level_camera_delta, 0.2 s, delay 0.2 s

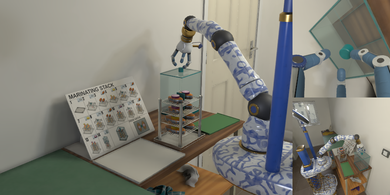R 186 413 1909, -16 92 35, -31 29 -91, 43, tips 0 -32 147, 24 14 147, -24 14 147. Base. Camera 704, 0 30 95, 100 1 0

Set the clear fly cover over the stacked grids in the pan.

R503526499500501499499t500503500i500500500m499500500 B500500500
